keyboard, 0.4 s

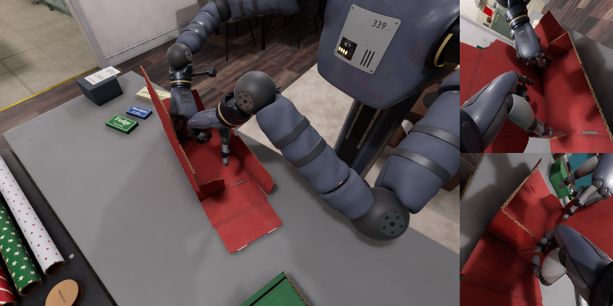R -162 493 514, -31 94 -18, 41 -4 -91, 0, tips 17 36 106, 19 50 107, 7 46 61, -10 43 56, -22 42 51. L -73 425 387, -21 96 -19, 73 2 -69, 72, tips 15 12 123, 16 -105 124, 6 -44 74, -10 -40 66, -21 -39 59. Base. Camera 526, -4 75 66, 100 5 0

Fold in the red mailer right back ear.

L> d16 r7 s1 i4 q13 j1
